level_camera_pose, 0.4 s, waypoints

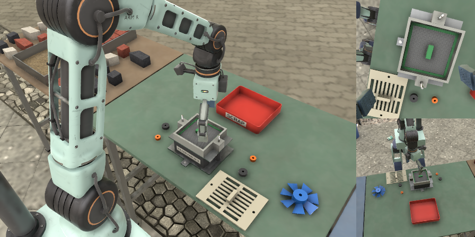R 49 643 670, 0 100 -1, 22 1 98, 138. Base. Camera 812, -4 68 73, 100 6 0
R512661418500600499522501598138 B500500500

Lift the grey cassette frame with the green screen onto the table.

R508670429500600500560500580138
